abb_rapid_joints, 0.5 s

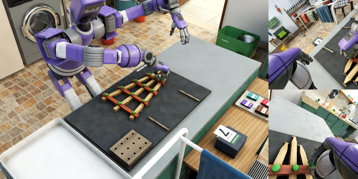R joints 137 0 -112 84 91 -34 28, 509 203 60, 0 5 -100, 49 87 4, 6, tips 15 34 124, 24 54 125, 6 56 125, -10 43 56. L joints 122 85 -59 106 94 -83 8, 471 387 229, 0 0 -100, -97 25 0, 96, tips 15 12 123, 21 -106 124, 4 -106 125, -13 -107 122. Torso joints 342. Base. Camera 1214 -783 1007, -52 55 -65, 73 68 0
T_ROB_R: MoveAbsJ [137.2,0.3,-111.6,83.7,90.7,-34.0,28.5], vmax, fine, tool0;
T_ROB_R: g_MoveTo 5.8;
T_ROB_R: Set_thumb [15.2,34.2,123.5];
T_ROB_R: Set_index [24.1,54.2,125.4];
T_ROB_R: Set_middle [5.6,55.9,124.8];
T_ROB_R: Set_ring [-9.9,42.7,55.5];
T_ROB_L: MoveAbsJ [122.1,84.8,-59.3,106.0,93.6,-82.6,8.1], vmax, fine, tool0;
T_ROB_L: g_MoveTo 96.0;
T_ROB_L: Set_thumb [15.1,12.0,123.1];
T_ROB_L: Set_index [21.1,-105.7,124.2];
T_ROB_L: Set_middle [4.0,-106.2,125.3];
T_ROB_L: Set_ring [-12.5,-106.9,121.5];
Set_torso [341.6];
Set_base [0.0,0.0,0.0];

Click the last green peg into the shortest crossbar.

T_ROB_R: MoveAbsJ [136.2,-0.7,-113.9,83.2,89.4,-31.7,29.7], vmax, fine, tool0;
T_ROB_R: g_MoveTo 0.0;
T_ROB_R: Set_thumb [16.2,51.6,117.6];
T_ROB_R: Set_index [22.9,49.1,123.1];
T_ROB_R: Set_middle [5.7,45.9,118.8];
T_ROB_R: Set_ring [-9.8,42.3,55.6];
T_ROB_L: MoveAbsJ [122.2,84.7,-59.3,105.7,93.6,-82.6,8.0], vmax, fine, tool0;
